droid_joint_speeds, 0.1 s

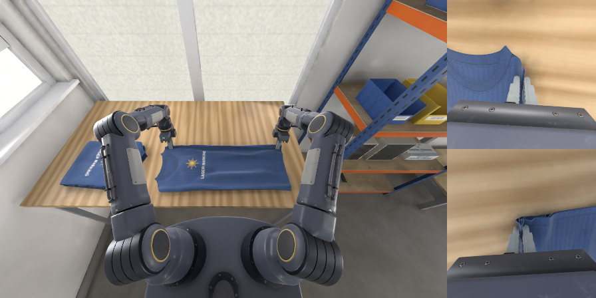R joints 14 66 3 53 -26 71 -90, 585 -313 24, -21 0 -98, -98 0 21, 4. L joints 13 66 4 54 -27 70 -87, 585 304 24, -20 0 -98, 98 0 -20, 6. Torso joints 550. Base. Head 0 54. Camera 47 0 754, 58 0 -82, 0 -100 0

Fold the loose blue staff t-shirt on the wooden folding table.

[-0.02, 0.10, 0.01, -0.22, 0.01, 0.11, -0.04, 0.98, -0.01, 0.03, 0.00, -0.08, 0.00, 0.04, -0.01, 0.96, 0.000, 0.000, 0.000, 0.00, 0.00, 0.00]
